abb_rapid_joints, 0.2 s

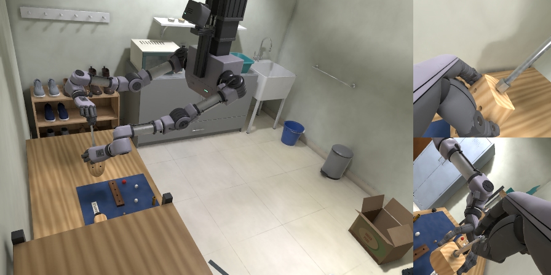R joints 62 8 45 73 -100 -87, 671 -137 380, 13 50 -85, -12 86 49, 11, tips 15 34 125, 22 60 126, 5 60 126, -11 40 66, -27 38 59. L joints 55 -14 33 38 -57 -5, 695 -52 246, -21 -65 -73, -96 29 2, 73, tips 14 -5 124, 25 -92 128, 5 -93 126, -15 -91 121, -31 -61 109. Torso joints 626. Base. Camera 1201 1080 1200, -64 -54 -54, -72 67 18
T_ROB_R: MoveAbsJ [61.8,7.6,44.8,72.8,-99.5,-86.8], vmax, fine, tool0;
T_ROB_R: g_MoveTo 10.7;
T_ROB_R: Set_thumb [14.8,33.8,124.7];
T_ROB_R: Set_index [21.5,59.5,125.5];
T_ROB_R: Set_middle [5.0,59.6,125.6];
T_ROB_R: Set_ring [-11.3,40.0,65.7];
T_ROB_R: Set_little [-27.1,38.1,59.1];
T_ROB_L: MoveAbsJ [54.9,-13.9,33.2,38.2,-56.7,-5.0], vmax, fine, tool0;
T_ROB_L: g_MoveTo 72.8;
T_ROB_L: Set_thumb [13.9,-5.1,124.4];
T_ROB_L: Set_index [24.6,-92.4,128.0];
T_ROB_L: Set_middle [5.0,-93.3,125.5];
T_ROB_L: Set_ring [-14.8,-91.4,121.5];
T_ROB_L: Set_little [-31.0,-61.0,109.1];
Set_torso [626.0];
Set_base [0.0,0.0,0.0];

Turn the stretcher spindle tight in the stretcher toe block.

T_ROB_R: MoveAbsJ [60.2,7.7,48.0,72.6,-99.2,-84.8], vmax, fine, tool0;
T_ROB_R: g_MoveTo 0.0;
T_ROB_R: Set_thumb [14.8,39.8,124.7];
T_ROB_R: Set_index [20.5,54.0,125.5];
T_ROB_R: Set_middle [5.0,53.6,125.6];
T_ROB_R: Set_ring [-11.5,40.2,65.7];
T_ROB_R: Set_little [-27.3,38.0,58.7];
T_ROB_L: MoveAbsJ [55.1,-13.9,33.0,38.3,-56.7,-5.0], vmax, fine, tool0;
T_ROB_L: g_MoveTo 57.8;
T_ROB_L: Set_thumb [17.2,-41.1,118.8];
T_ROB_L: Set_index [23.7,-79.9,129.6];
T_ROB_L: Set_middle [5.0,-80.8,125.1];
T_ROB_L: Set_ring [-14.8,-88.3,121.7];
T_ROB_L: Set_little [-31.6,-61.9,109.6];
Set_base [0.0,0.1,0.0];
